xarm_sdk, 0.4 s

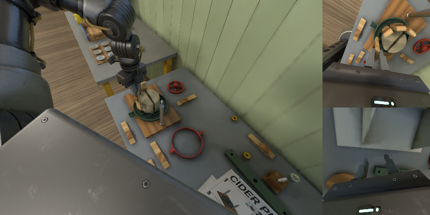R 214 -412 100, -9 33 -94, 4 94 33, 46. L 413 320 233, -3 -3 -100, 98 -20 -3, 11. Base. Camera 112 35 683, 50 27 -82, 47 -88 0
right.set_servo_cartesian([214.4, -412.2, 100.1, 160.7, -5.9, 179.4])
right.set_gripper_position(356)
left.set_servo_cartesian([412.6, 319.7, 232.8, -178.4, 1.9, 78.7])
left.set_gripper_position(83)
base.move(0.0, 0.0, 0.0)

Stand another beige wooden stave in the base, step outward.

right.set_servo_cartesian([129.9, -501.1, 90.2, 172.5, -15.8, 160.7])
left.set_servo_cartesian([428.7, 323.5, 192.3, -179.8, 0.3, 76.3])
left.set_gripper_position(0)
base.move(-0.1, 0.0, 0.0)
